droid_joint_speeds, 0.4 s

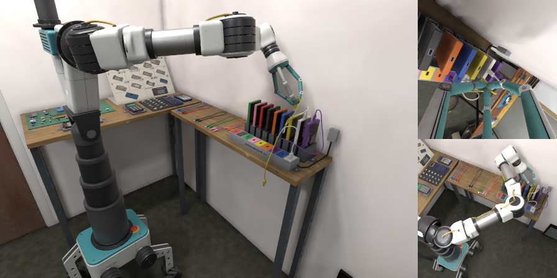R joints 100 47 -106 88 66 -109 130, 634 -496 1065, -5 -65 -76, -3 -76 65, 2, tips 0 -9 198, 4 4 198, -6 3 198. Torso joints 385. Base. Camera -181 -922 1358, 58 66 -47, 75 -66 0

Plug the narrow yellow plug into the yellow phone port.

[-0.01, -0.05, -0.06, -0.06, 0.00, 0.04, 0.03, 1.00, 0.000, 0.000, 0.000, 0.000, 0.000, 0.000, 0.000, 0.000, 0.000, -0.003, 0.000, 0.000, 0.000]
